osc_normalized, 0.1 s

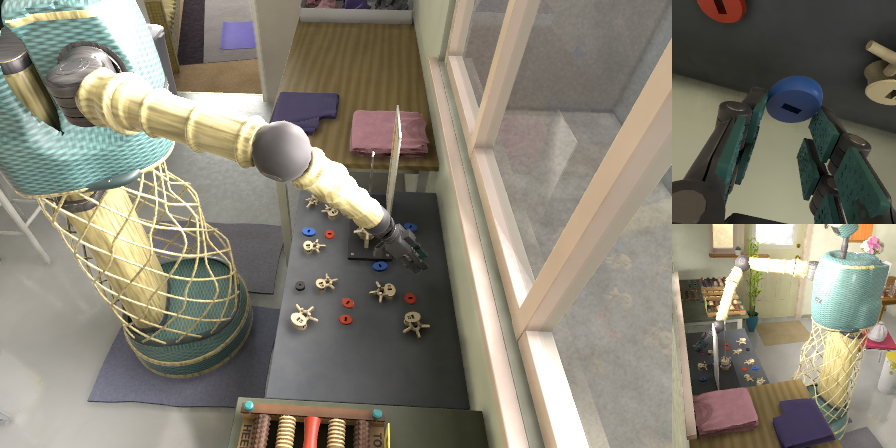R 884 -425 102, 62 -17 -76, 26 96 0, 37. Base. Camera 462 -1223 1171, 13 68 -72, 98 -19 0

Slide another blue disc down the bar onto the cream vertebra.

[0.008, -0.001, 0.142, 0.001, -0.002, 0.018, 0.42, 0.000, 0.000, 0.000]
